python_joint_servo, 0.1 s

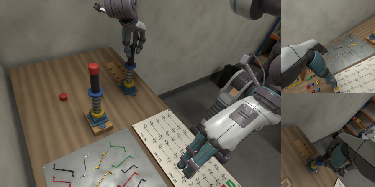R joints -41 130 37 114 118 -93 -158, 487 -357 230, 0 1 -100, -92 -40 0, 30, tips 21 33 153, 34 84 154, 9 83 154. L joints 65 47 -49 132 41 -99 62, 584 144 255, 0 0 -100, -100 0 0, 119, tips 21 13 152, 30 -130 154, 6 -130 154. Torso joints 541. Base. Camera 874 216 644, -46 -56 -69, -83 55 11
right.servo_j([-0.723, 2.267, 0.643, 1.982, 2.061, -1.631, -2.759])
right.gripper.move(0.030)
right.move_thumb(0.021, 0.033, 0.153)
right.move_index(0.034, 0.084, 0.154)
right.move_middle(0.009, 0.083, 0.154)
left.servo_j([1.131, 0.819, -0.863, 2.297, 0.719, -1.732, 1.085])
left.gripper.move(0.119)
left.move_thumb(0.021, 0.013, 0.152)
left.move_index(0.030, -0.130, 0.154)
left.move_middle(0.006, -0.130, 0.154)
torso.move(0.541)
base.move(0.000, 0.000, 0.000)

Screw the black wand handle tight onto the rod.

right.servo_j([-0.721, 2.272, 0.640, 1.987, 2.050, -1.634, -2.756])
left.servo_j([1.130, 0.819, -0.863, 2.296, 0.720, -1.731, 1.085])
